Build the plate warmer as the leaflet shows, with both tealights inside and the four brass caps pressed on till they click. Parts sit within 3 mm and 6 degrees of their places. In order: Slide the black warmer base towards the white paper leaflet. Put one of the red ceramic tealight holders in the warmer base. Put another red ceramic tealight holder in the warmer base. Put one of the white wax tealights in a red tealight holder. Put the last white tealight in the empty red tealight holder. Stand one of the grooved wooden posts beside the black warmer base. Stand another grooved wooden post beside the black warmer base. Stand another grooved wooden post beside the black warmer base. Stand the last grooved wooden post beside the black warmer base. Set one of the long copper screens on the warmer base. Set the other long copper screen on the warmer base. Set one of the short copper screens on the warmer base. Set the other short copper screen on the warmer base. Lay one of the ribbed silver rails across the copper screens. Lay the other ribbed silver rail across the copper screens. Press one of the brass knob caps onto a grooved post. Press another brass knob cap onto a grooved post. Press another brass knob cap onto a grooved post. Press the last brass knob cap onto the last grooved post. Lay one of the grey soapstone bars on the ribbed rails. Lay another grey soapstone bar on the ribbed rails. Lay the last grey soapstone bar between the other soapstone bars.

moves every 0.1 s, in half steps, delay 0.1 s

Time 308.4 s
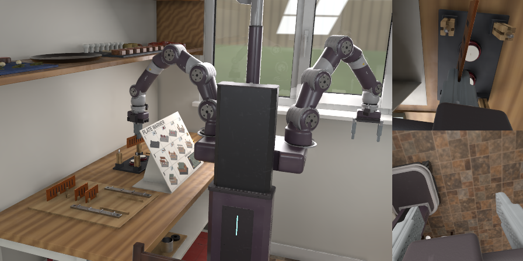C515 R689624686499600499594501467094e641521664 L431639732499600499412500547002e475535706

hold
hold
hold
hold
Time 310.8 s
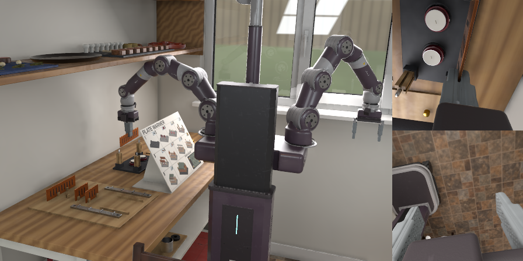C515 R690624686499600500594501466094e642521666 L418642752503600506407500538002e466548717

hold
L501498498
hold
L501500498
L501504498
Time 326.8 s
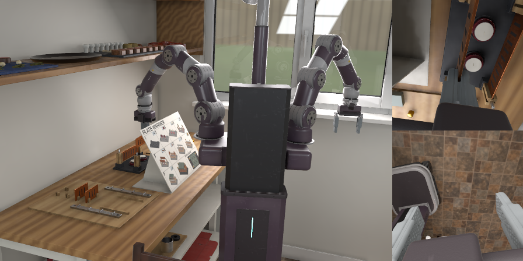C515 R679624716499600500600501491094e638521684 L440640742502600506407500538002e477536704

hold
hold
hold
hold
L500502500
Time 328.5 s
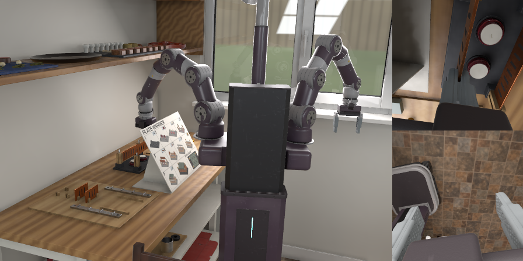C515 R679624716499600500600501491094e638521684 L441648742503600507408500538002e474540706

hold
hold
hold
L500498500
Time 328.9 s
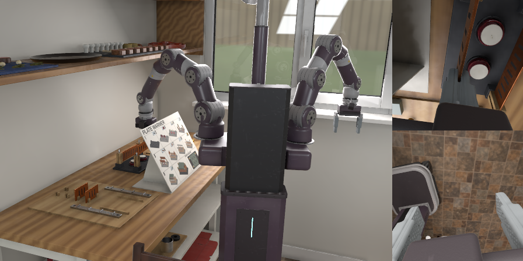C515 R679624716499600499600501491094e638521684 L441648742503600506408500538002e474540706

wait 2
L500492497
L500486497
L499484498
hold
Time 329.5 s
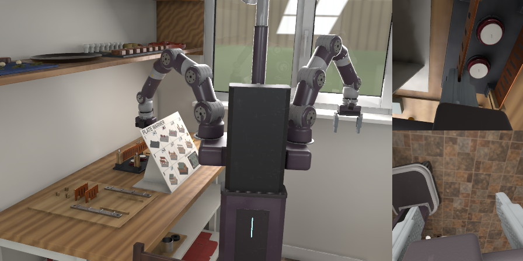C515 R679624716499600499600501491094e638521684 L441647742503600507408500538002e475539706

hold
hold
L502500499
L502504499498500501500
L502508499497500502500
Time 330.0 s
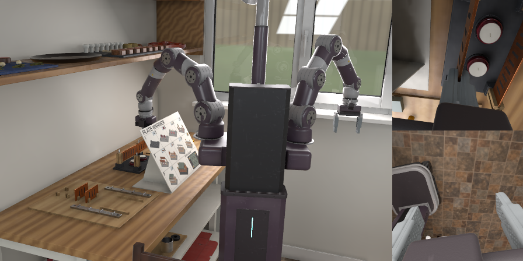C515 R679624716499600500600501491094e638521684 L441646742503600507408500538002e475539706

L500510497497500502500
L499508498
L499508498
L500508497
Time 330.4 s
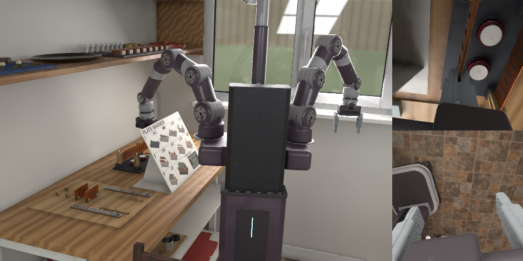C515 R679624716499600500600501491094e638521684 L441648742502600505408500539002e474540707

L502498499
hold
L499496498
hold
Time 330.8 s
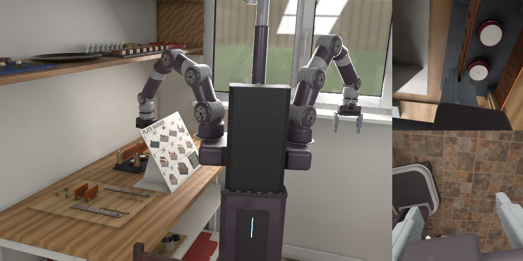C515 R679624716499600499600501491094e638521684 L441648742502600505408500539002e474541707

hold
hold
L500488497
L500480497
L500482497
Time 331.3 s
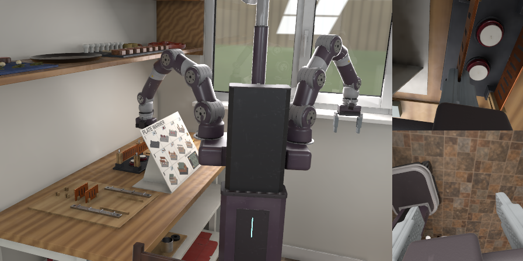C515 R679624716499600499600501491094e638521684 L441648742502600505408500539002e475540707

hold
hold
hold
L501500502
L502504503
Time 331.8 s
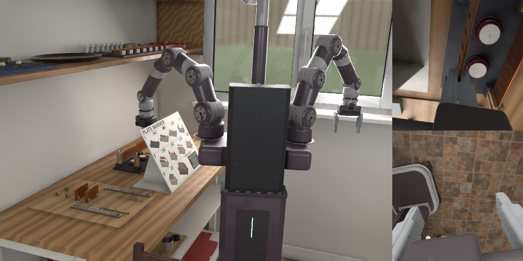C515 R679624716499600499600501491094e638521684 L441646742502600505408500539002e475539706

L505506504502500499500
L505508504
L504508502
L501508502
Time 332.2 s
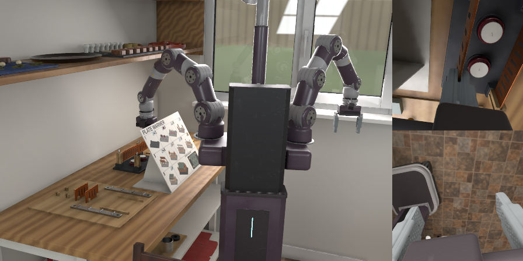C515 R679624716499600500600501491094e638521684 L442647743503600505408500539002e475540707

L500508500
L500508497
L499504496
L498502494
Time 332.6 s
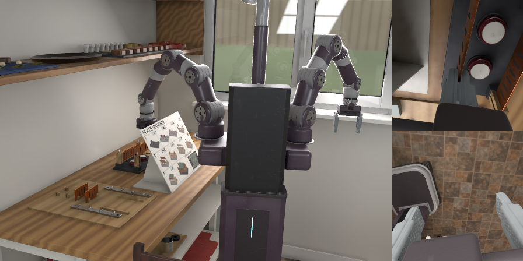C515 R679624716499600500600501491094e638521684 L442649743503600505408500539002e474541708

L499504496497500502500
L502508499495500504500
L501510502494500505500
L500498497500500500500
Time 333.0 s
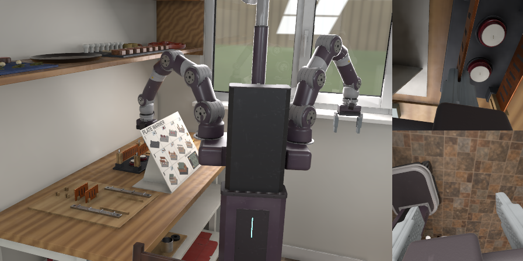C515 R679624716499600500600501491094e638521684 L442651743502600504408500539002e474542708

hold
hold
hold
hold
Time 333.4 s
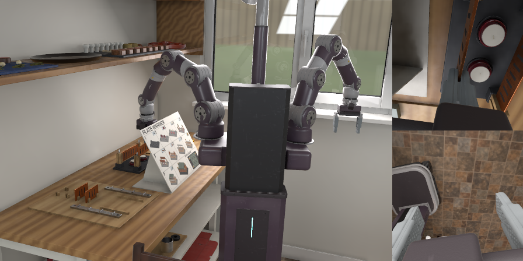C515 R679624716499600499600501491094e638521684 L442651743502600504408500539002e474542708

hold
L500488497
L500478497
L499474498
L502478499
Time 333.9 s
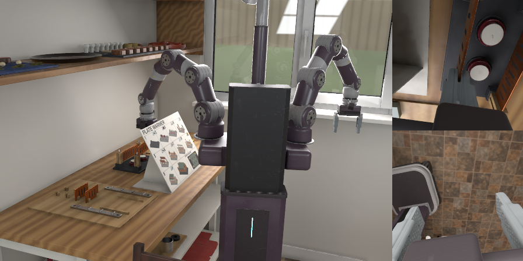C515 R679624716499600499600501491094e638521684 L442649743501600504408500539002e475541707

hold
hold
L499498498
hold
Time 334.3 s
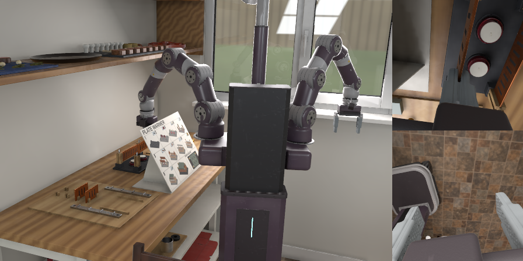C515 R679624716499600500600501491094e638521684 L442646743501600504408500539002e476539707

hold
L500502500502500499500
L498506501503498498500
L498510501
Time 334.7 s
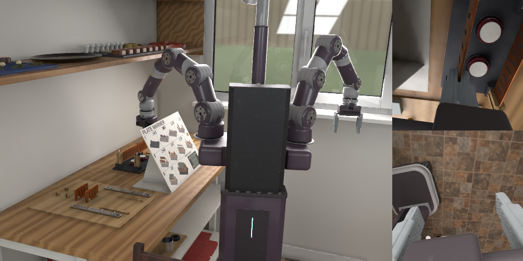C515 R679624716499600500600501491094e638521684 L442646743502600504408500539002e475539707

L498510501502500499500
L500510500
L500508497
L501506494
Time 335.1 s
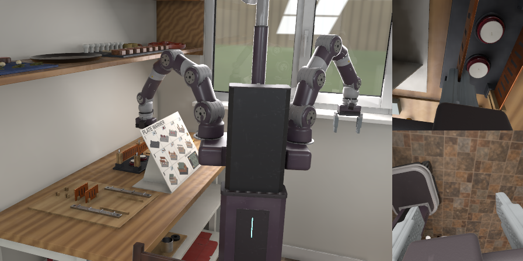C515 R679624716499600500600501491094e638521684 L441649743503600506408501538002e474541708

L500504493
L499504496498500501500
L499506498495500504500
L501508502492500503500
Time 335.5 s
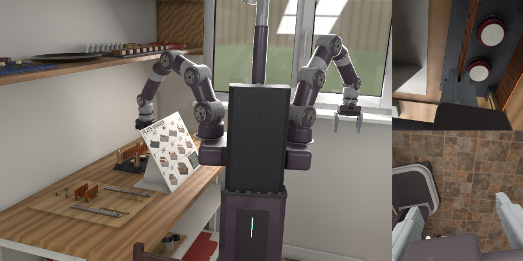C515 R679624716499600500600501491094e638521684 L441650743503600505408500538002e473542708

L503510500494500502500
L503508500497500502500
L503508500
L502508499498500501500
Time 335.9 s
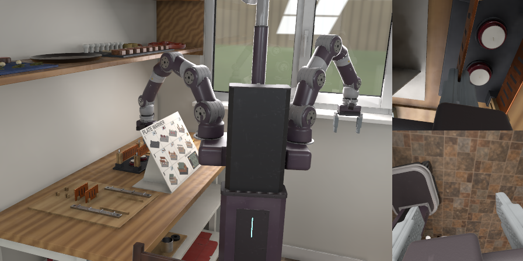C515 R679624716499600499600501491094e638521684 L441653743501600501407500538002e473544710

L502510499
L502510499498500501500
L502510499
L502508499
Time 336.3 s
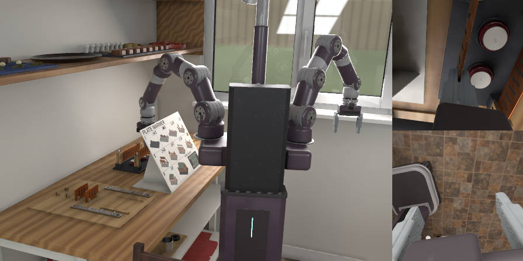C515 R679624716499600500600501491094e638521684 L442655743500600500407500538002e473545711

L500510497
L500510497
L500510497
L502508499
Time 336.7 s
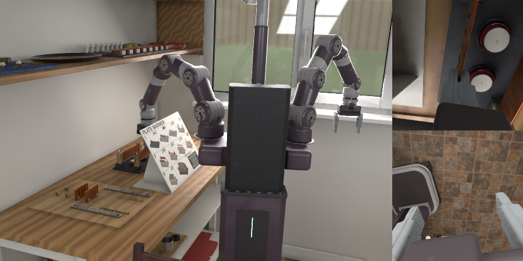C515 R679624716499600500600501491094e638521684 L442658743500600500407500538002e472547712

L502510499
L500510497
L500510497
L500508497
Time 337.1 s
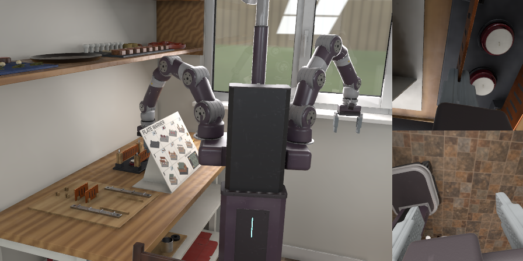C515 R679624716499600499600501491094e638521684 L442660743500600500407500538002e472549713

L502508499
L502510499
L500508497
L500496497
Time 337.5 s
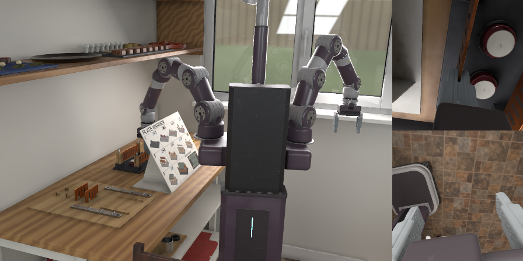C515 R679624716499600500600501491094e638521684 L442662743499600499407500538002e471550714

hold
hold
hold
hold
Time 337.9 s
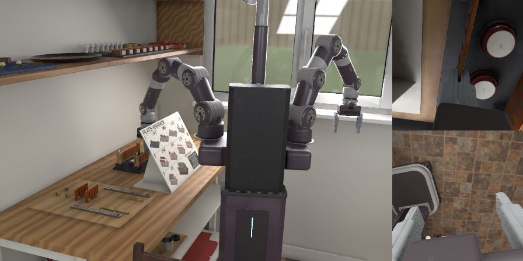C515 R679624716499600499600501491094e638521684 L442662743500600500407500538002e471550713

hold
L502500499
L502504499
L502504499
hold
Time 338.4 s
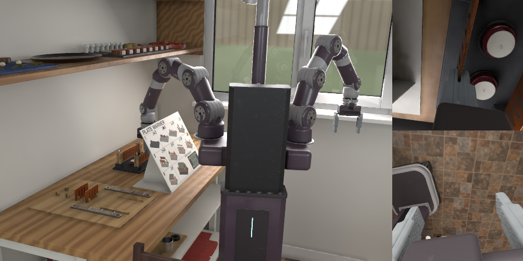C515 R679624716499600500600501491094e638521684 L442662743500600499407500538002e471550714

hold
L499498498500500500500
hold
hold
hold
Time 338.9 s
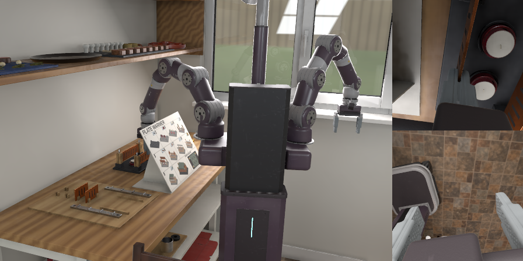C515 R679624716499600499600501491094e638521684 L442663743499600498407500538002e471550714

L502498499500500500514
hold
hold
L500498497
hold
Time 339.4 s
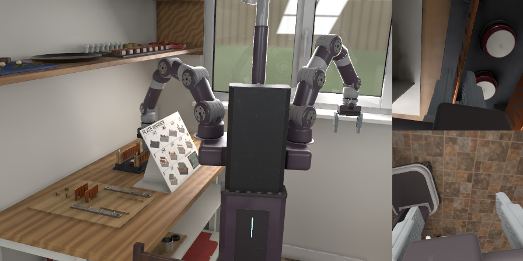C515 R679624716499600500600501491094e638521684 L442663744499600498408500538016e471550714

hold
hold
hold
L502480499503500498500
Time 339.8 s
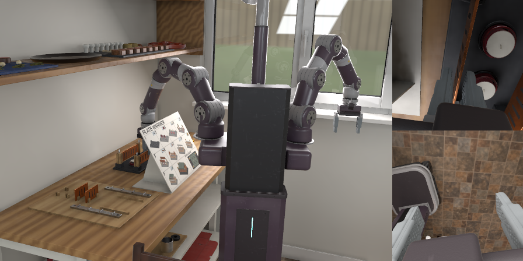C515 R679624716499600500600501491094e638521684 L442663743499600498407500538016e471550714

L500460497503502498500
L493446493502508499500
L483444483500518500500
L464450464500538500500
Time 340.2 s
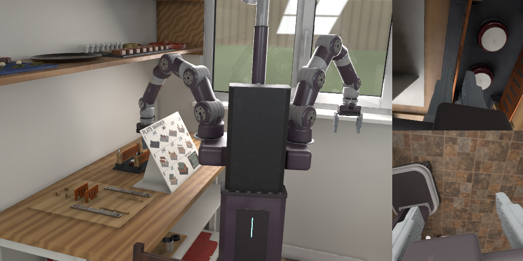C515 R679624716499600499600501491094e638521684 L441656743500600500408500540016e473546711

L446462446500556500506
L437478434500564500500
L437490430497566500505
L441496429497568500500
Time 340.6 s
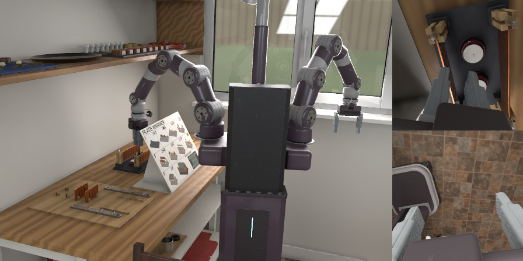C515 R679624716499600500600501491094e638521684 L430648731500600501432500574027e470541703

L444500427498568501506
L446502423500568500500
L447502420500568500506
L451502419498568501500
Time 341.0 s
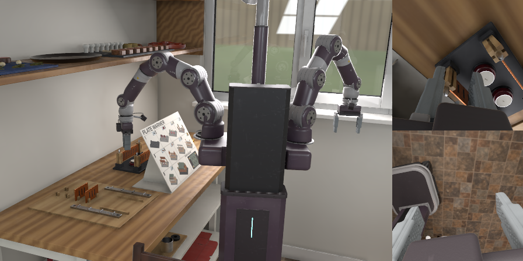C515 R679624716499600500600501491094e638521684 L418648716501600501475500597039e463542695

L456502418498568501506
L460502418498568501500
L462502414498568501506
L467502413498568501500
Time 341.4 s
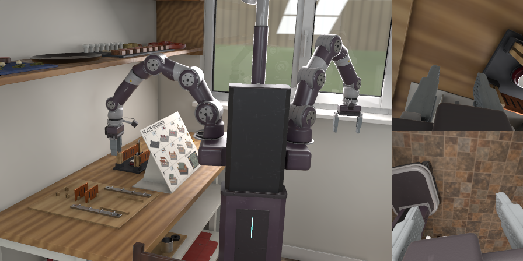C515 R679624716499600500600501491094e638521684 L409648699501600500525499597051e458544686

L469502414498568501506
L474502410498568501500
L477502408498568501503
L481500410498568501500
